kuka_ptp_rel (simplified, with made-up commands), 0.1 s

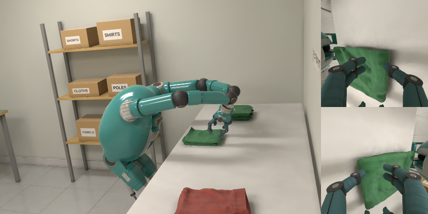R joints 130 37 -104 56 -47 98 40, 546 -79 77, -43 0 -90, -90 -1 43, 39, tips 0 -29 146, 12 27 146, -12 27 146. L joints 120 36 -80 55 -65 107 48, 545 66 76, -43 0 -91, 91 0 -43, 39, tips 0 29 145, 12 -28 147, -12 -28 147. Torso joints 360. Base. Camera 962 -1961 809, -35 90 -27, 94 34 -11

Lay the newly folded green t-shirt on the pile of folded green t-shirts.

R: PTP_REL {A1 -0.86, A2 -1.03, A3 0.13, A4 -2.73, A5 0.04, A6 0.86, A7 -1.54}
R: GRIP(39.6)
L: PTP_REL {A1 -0.27, A2 -0.80, A3 -0.22, A4 -1.74, A5 -0.45, A6 -0.03, A7 -1.15}
L: GRIP(39.6)
